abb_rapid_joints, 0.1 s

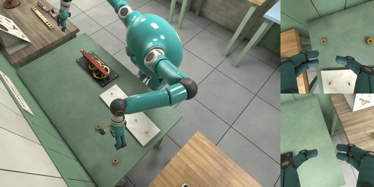R joints 92 104 -51 109 -87 68 -62, 561 -392 159, 52 6 -85, 11 -99 0, 42, tips 0 -31 129, 12 29 131, -12 29 130. L joints 81 122 -51 104 -82 77 -73, 447 564 154, 26 24 -93, 12 -97 -22, 38, tips 0 28 130, 12 -27 130, -12 -27 130. Torso joints 378. Base. Camera 412 799 956, -19 -47 -86, -92 39 0
T_ROB_R: MoveAbsJ [92.1,104.3,-51.2,108.7,-86.9,67.9,-62.5], vmax, fine, tool0;
T_ROB_R: g_MoveTo 42.2;
T_ROB_R: Set_thumb [0.0,-30.6,129.5];
T_ROB_R: Set_index [11.5,28.6,130.9];
T_ROB_R: Set_middle [-11.5,28.8,130.4];
T_ROB_L: MoveAbsJ [80.9,122.4,-51.4,104.1,-82.5,77.1,-72.9], vmax, fine, tool0;
T_ROB_L: g_MoveTo 37.8;
T_ROB_L: Set_thumb [0.0,28.2,129.5];
T_ROB_L: Set_index [11.5,-26.7,130.5];
T_ROB_L: Set_middle [-11.5,-26.7,130.5];
Set_torso [377.6];
Set_base [0.0,0.0,0.0];

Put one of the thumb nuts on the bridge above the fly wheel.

T_ROB_R: g_MoveTo 42.7;
T_ROB_R: Set_thumb [0.0,-31.4,130.2];
T_ROB_R: Set_index [11.5,28.5,131.0];
T_ROB_R: Set_middle [-11.5,29.3,130.3];
T_ROB_L: MoveAbsJ [79.4,112.4,-50.9,90.1,-81.5,82.8,-80.2], vmax, fine, tool0;
T_ROB_L: g_MoveTo 38.1;
T_ROB_L: Set_thumb [0.0,28.0,129.4];
T_ROB_L: Set_index [11.5,-26.2,130.5];
T_ROB_L: Set_middle [-11.5,-26.2,130.5];
